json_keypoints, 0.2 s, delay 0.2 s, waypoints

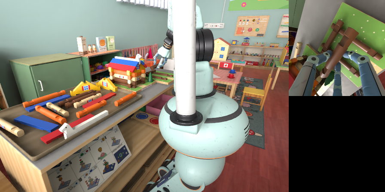R 377 -468 926, 44 0 -90, -90 -3 -44, 32, tips 0 -22 151, 20 15 148, -20 15 148. Base. Camera -217 603 1197, 51 -76 -40, -83 -56 1
{"arm": {"points": [323.5, -467.8, 1033.3, 400.1, -467.1, 937.3, 353.3, -468.5, 914.2], "thumb": [0.0, -22.5, 151.1], "index": [20.0, 14.8, 148.3], "middle": [-20.1, 15.0, 147.7]}, "base": [0.0, 0.0, 0.000]}

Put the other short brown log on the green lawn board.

{"arm": {"points": [324.5, -478.3, 1008.5, 394.9, -477.8, 909.4, 361.0, -479.0, 892.6], "thumb": [0.0, 11.8, 133.3], "index": [10.6, -7.7, 139.6], "middle": [-8.7, -8.5, 138.0]}, "base": [-0.4, 0.5, 0.000]}
